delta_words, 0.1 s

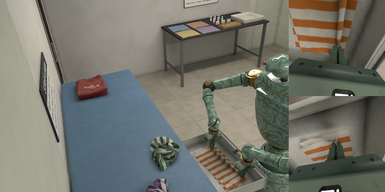R 366 1275 1353, -4 100 -7, 94 6 32, 4. L 489 1275 1083, -6 100 5, 95 4 31, 3. Base. Camera 1986, -5 51 86, 100 9 0

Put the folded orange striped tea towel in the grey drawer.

R right 1 down 1 away 1 tipaway 0 close 4 L down 1 near 1 tipaway 0 open 2 B500500500
